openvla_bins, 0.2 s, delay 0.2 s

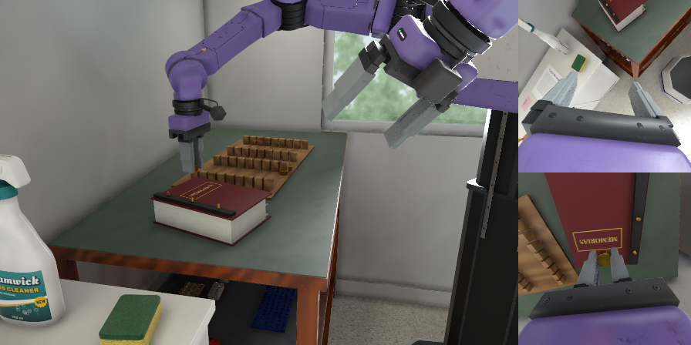R -153 -17 969, 2 94 34, -44 31 -84, 24. L 131 -63 514, -52 60 61, 85 30 44, 94. Base. Camera 436, -1 -94 -34

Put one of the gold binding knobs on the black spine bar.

129 132 116 129 110 121 0 128 128 128 128 128 128 255 128 128 128
